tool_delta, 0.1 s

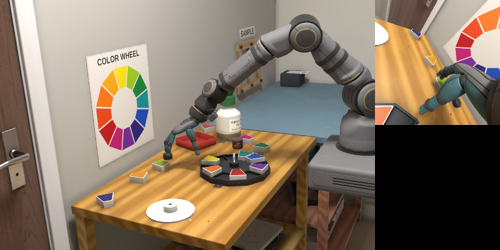R -42 482 1309, -2 100 -7, -100 -2 2, 77, tips 12 -6 105, 18 84 106, 4 84 106. Base. Camera 552, -2 29 96, 100 6 0

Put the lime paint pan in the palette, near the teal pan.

R469561504496505542499t500501500i500500500m500500500 B500500500
